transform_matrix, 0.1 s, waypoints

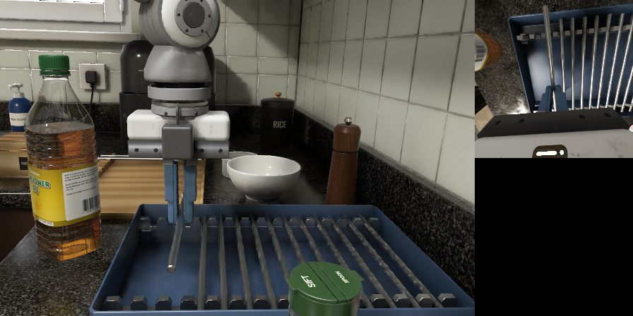R 527 225 1008, 0 0 -100, 100 -3 0, 7. Base. Camera 548 -226 1199, 10 96 -26, 100 -9 3
matrix: 0.033 0.999 0.004 0.527 0.999 -0.033 0.001 0.225 0.001 0.004 -1.000 1.008; gripper: 0.007
base: 0.000 0.000 0.000

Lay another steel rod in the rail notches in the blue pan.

matrix: 0.037 0.999 0.002 0.526 0.999 -0.037 0.005 0.226 0.005 0.002 -1.000 1.009; gripper: 0.000
